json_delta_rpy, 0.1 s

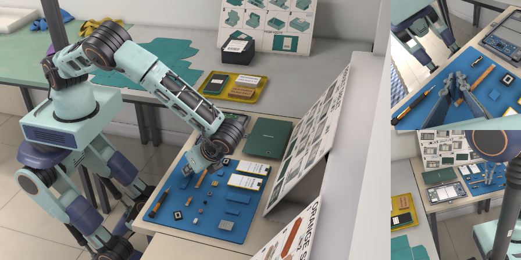R 443 -69 817, -56 33 -76, 50 86 0, 5. Base. Camera 889 -959 1642, -35 75 -57, 93 37 -8

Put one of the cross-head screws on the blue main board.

{"arm": {"position": {"x": 0.0, "y": 0.0, "z": -1.5}, "grip": 0.05}}
